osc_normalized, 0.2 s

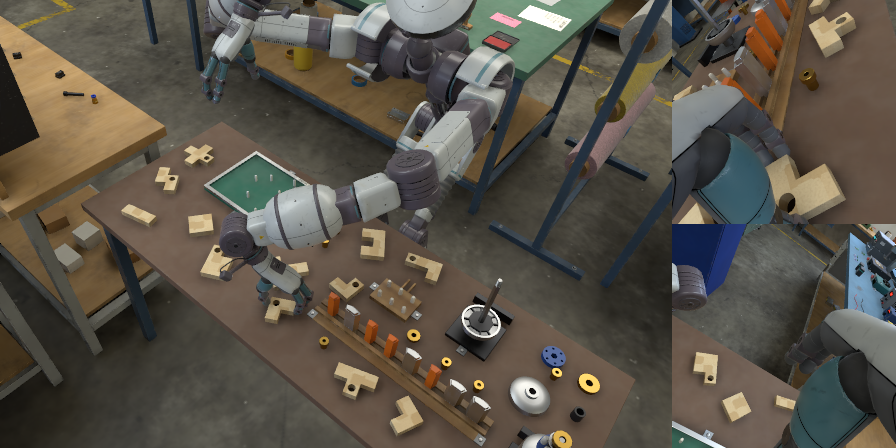R 649 -244 431, 0 0 -100, 100 0 0, 119, tips 21 -14 152, 30 130 154, 6 130 155. L 862 122 26, 0 0 -100, 48 -88 0, 64, tips 21 -15 153, 30 -99 155, 6 -100 154. Base. Camera 1453 704 1243, -55 -40 -73, -64 77 6

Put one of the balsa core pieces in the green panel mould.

[0.000, 0.000, 0.000, 0.000, 0.000, 0.000, -1.00, 0.000, 0.000, 0.000, 0.000, 0.000, 0.000, 0.000, 0.000, 0.000, 0.000, -0.001, 0.034, 0.000, 0.000, 0.000, 0.18, -0.001, -0.010, -0.001, 0.001, 0.013, -0.002, 0.000, 0.019, -0.002, 0.000, 0.000, 0.000]
